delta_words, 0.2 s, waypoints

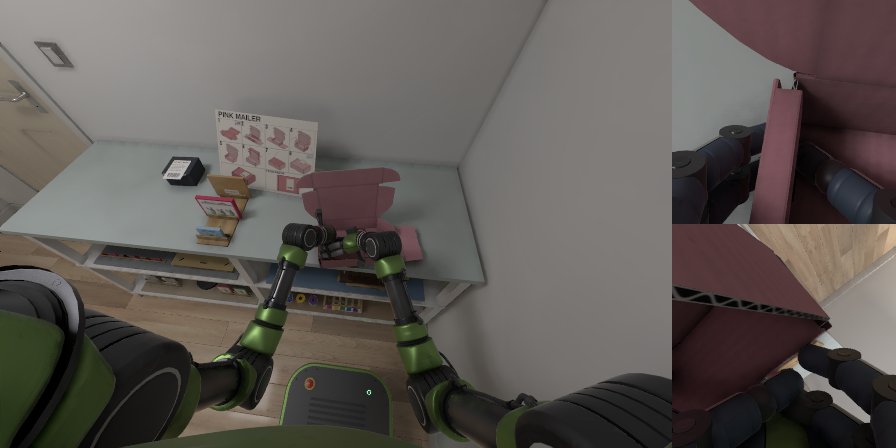R -39 707 415, -85 52 11, -39 -46 -80, 0, tips 0 2 140, 12 17 149, -12 -2 142. L -57 763 501, -12 83 54, 99 6 12, 7, tips 0 14 146, 12 -10 148, -12 -10 149. Base. Head 7 54. Camera 1587, 0 81 59, 100 0 0

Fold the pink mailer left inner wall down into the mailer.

R left 1 down 24 near 4 tipright 2t500488505i500478494m500512505 L right 1 down 5 away 1 tipaway 0 close 6t500485494i500504496m500504496 B500500500 E499500
